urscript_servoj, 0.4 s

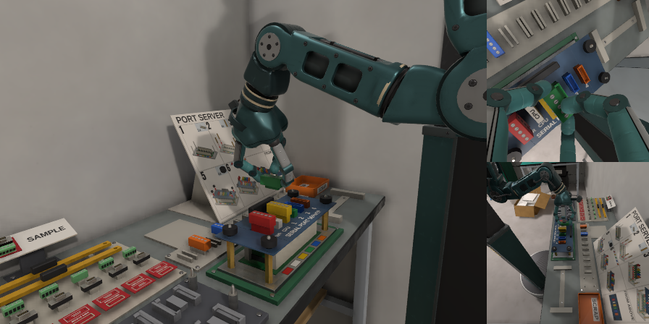R joints 60 -16 130 -4 -79 138, 141 -263 163, -41 -26 -87, -83 50 24, 26, tips 0 -31 152, 0 0 139, -28 16 153. Torso joints 813. Base. Camera 415 270 320, -35 -91 -22, -93 37 -3
servoj([1.0455, -0.2813, 2.2633, -0.0695, -1.3826, 2.4139])
rq_move(210)
set_thumb([0.000, -0.031, 0.152])
set_index([0.000, 0.000, 0.139])
set_middle([-0.028, 0.016, 0.153])
set_torso([0.813])
set_base([0.000, 0.000, 0.0000])

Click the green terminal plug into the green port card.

servoj([1.1687, -0.3500, 2.2160, -0.0070, -1.2663, 2.2991])
rq_move(236)
set_thumb([0.000, -0.005, 0.140])
set_middle([0.005, -0.003, 0.133])
set_base([0.000, 0.000, -0.0002])
